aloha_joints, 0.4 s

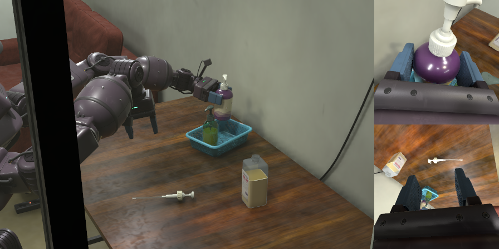R joints 141 34 -64 85 -86 96 151, 700 130 360, 14 17 -98, -91 -36 -19, 56. L joints 47 98 -38 45 -150 -48 72, 745 803 182, 97 -17 -18, -18 -98 -3, 68. Torso joints 60. Camera 1289 -1254 1115, -28 85 -44, 95 31 -1
[0.826, 1.711, -0.656, 0.781, -2.619, -0.834, 1.257, 0.73, 2.468, 0.596, -1.111, 1.477, -1.498, 1.684, 2.643, 0.60, 0.060]

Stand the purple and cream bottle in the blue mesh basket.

[0.839, 1.687, -0.660, 0.770, -2.629, -0.833, 1.246, 0.62, 2.468, 0.596, -1.111, 1.477, -1.498, 1.684, 2.642, 0.60, 0.060]
